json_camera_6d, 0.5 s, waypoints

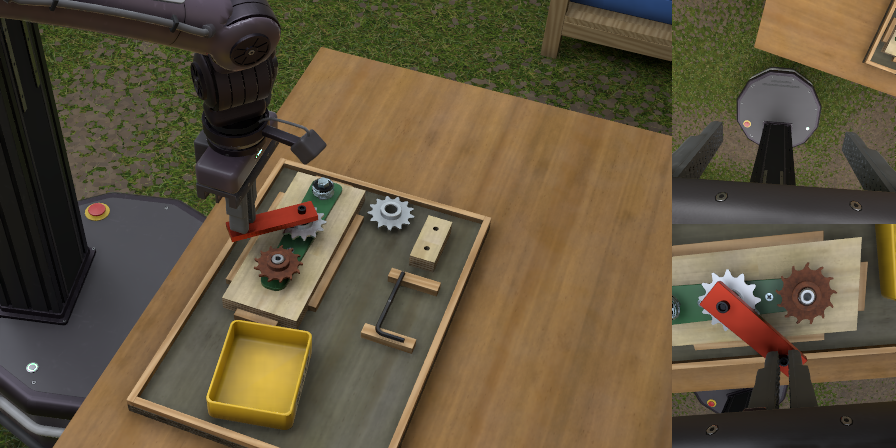R -106 -8 1215, -2 69 73, -37 67 -64, 8. L -97 -427 1290, -2 69 73, -14 72 -68, 110. Camera 956, 1 -69 -72
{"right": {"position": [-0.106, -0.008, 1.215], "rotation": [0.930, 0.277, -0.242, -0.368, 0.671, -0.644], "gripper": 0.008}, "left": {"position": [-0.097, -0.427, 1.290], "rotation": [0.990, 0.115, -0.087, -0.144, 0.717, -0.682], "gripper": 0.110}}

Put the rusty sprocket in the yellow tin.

{"right": {"position": [-0.106, -0.007, 1.216], "rotation": [0.930, 0.276, -0.243, -0.367, 0.670, -0.645], "gripper": 0.023}, "left": {"position": [-0.097, -0.427, 1.290], "rotation": [0.990, 0.115, -0.088, -0.143, 0.717, -0.682], "gripper": 0.110}}
